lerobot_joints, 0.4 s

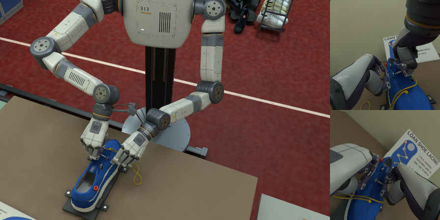R joints 74 32 -82 94 -149 77 -103, 668 -127 974, 18 -4 -98, 97 -18 18, 0, tips 18 38 106, 19 52 108, 7 44 66, -10 42 59, -22 41 53. L joints 35 8 -40 84 8 -27 47, 684 -72 974, 45 -61 -66, -80 5 -59, 5, tips 17 -32 107, 18 -61 108, 6 -44 74, -10 -40 66, -21 -40 59. Torso joints 730. Base. Camera 1253 139 1945, -65 -5 -76, -12 99 4
{"right_j1.pos": 74.2, "right_j2.pos": 31.6, "right_j3.pos": -82.3, "right_j4.pos": 94.0, "right_j5.pos": -149.4, "right_j6.pos": 77.3, "right_j7.pos": -102.8, "right_grip.pos": 0, "right_thumb_x.pos": 17.5, "right_thumb_y.pos": 37.8, "right_thumb_z.pos": 106.1, "right_index_x.pos": 19.1, "right_index_y.pos": 51.7, "right_index_z.pos": 108.1, "right_middle_x.pos": 6.9, "right_middle_y.pos": 43.8, "right_middle_z.pos": 66.1, "right_ring_x.pos": -9.6, "right_ring_y.pos": 42.0, "right_ring_z.pos": 58.9, "right_little_x.pos": -21.7, "right_little_y.pos": 40.7, "right_little_z.pos": 53.5, "left_j1.pos": 34.5, "left_j2.pos": 7.7, "left_j3.pos": -40.0, "left_j4.pos": 84.3, "left_j5.pos": 8.2, "left_j6.pos": -27.4, "left_j7.pos": 47.2, "left_grip.pos": 5, "left_thumb_x.pos": 17.1, "left_thumb_y.pos": -32.4, "left_thumb_z.pos": 106.5, "left_index_x.pos": 18.1, "left_index_y.pos": -61.5, "left_index_z.pos": 107.6, "left_middle_x.pos": 6.3, "left_middle_y.pos": -43.7, "left_middle_z.pos": 74.1, "left_ring_x.pos": -9.7, "left_ring_y.pos": -40.0, "left_ring_z.pos": 66.1, "left_little_x.pos": -21.0, "left_little_y.pos": -39.5, "left_little_z.pos": 59.1, "t1.pos": 729.9, "forward.pos": 0.0, "left.pos": 0.0, "turn_left.pos": 0.0}

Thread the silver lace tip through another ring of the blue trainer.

{"right_j1.pos": 73.8, "right_j2.pos": 30.7, "right_j3.pos": -82.1, "right_j4.pos": 93.1, "right_j5.pos": -149.6, "right_j6.pos": 76.6, "right_j7.pos": -102.1, "right_grip.pos": 0, "right_thumb_x.pos": 17.7, "right_thumb_y.pos": 40.0, "right_thumb_z.pos": 105.4, "right_index_x.pos": 19.5, "right_index_y.pos": 48.9, "right_index_z.pos": 106.4, "right_middle_x.pos": 6.8, "right_middle_y.pos": 44.6, "right_middle_z.pos": 65.8, "right_ring_x.pos": -9.7, "right_ring_y.pos": 42.2, "right_ring_z.pos": 58.8, "right_little_x.pos": -21.5, "right_little_y.pos": 40.7, "right_little_z.pos": 53.6, "left_j1.pos": 33.6, "left_j2.pos": 6.0, "left_j3.pos": -39.3, "left_j4.pos": 83.8, "left_j5.pos": 5.7, "left_j6.pos": -27.2, "left_j7.pos": 47.3, "left_grip.pos": 6, "left_thumb_x.pos": 17.1, "left_thumb_y.pos": -31.8, "left_thumb_z.pos": 106.6, "left_index_x.pos": 18.0, "left_index_y.pos": -61.1, "left_index_z.pos": 108.4, "left_middle_x.pos": 6.1, "left_middle_y.pos": -43.9, "left_middle_z.pos": 73.6, "left_ring_x.pos": -9.8, "left_ring_y.pos": -39.9, "left_ring_z.pos": 66.0, "left_little_x.pos": -20.7, "left_little_y.pos": -39.6, "left_little_z.pos": 59.2, "t1.pos": 729.8, "forward.pos": 0.0, "left.pos": 0.1, "turn_left.pos": 0.0}
